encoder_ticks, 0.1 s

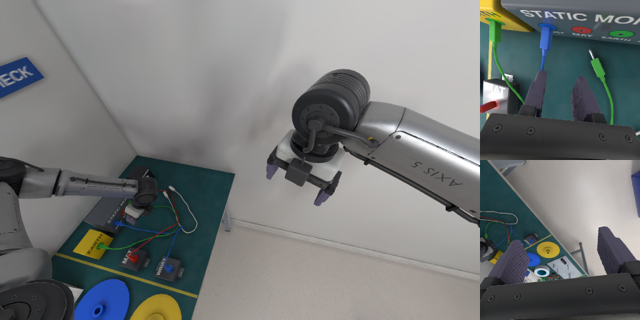R joints 108 8 -85 93 -72 96 -93, 444 62 453, 0 0 -100, 0 -100 0, 94. L joints 56 89 -102 114 67 -83 -38, 201 551 69, -46 31 -83, 86 36 -35, 36. Torso joints 383. Base. Camera 223 45 748, 53 37 -76, 58 -82 0
3276,2143,1083,3108,1232,3146,986,94,2689,3059,883,3348,2806,1102,1615,36,383,0,0,2048

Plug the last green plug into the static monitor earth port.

3276,2143,1083,3108,1232,3146,986,94,2685,3010,891,3287,2801,1014,1758,36,383,0,0,2048
